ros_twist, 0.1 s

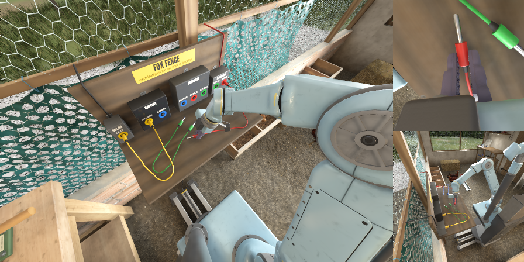R 162 464 24, -40 15 -90, 34 94 0, 12. Camera -18 241 507, 33 43 -84, 80 -60 0

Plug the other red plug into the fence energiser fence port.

twist: {linear: {x: 0.030, y: 0.034, z: 0.167}, angular: {x: 0.00, y: 0.00, z: -0.17}}
gripper: {position: 0.000}
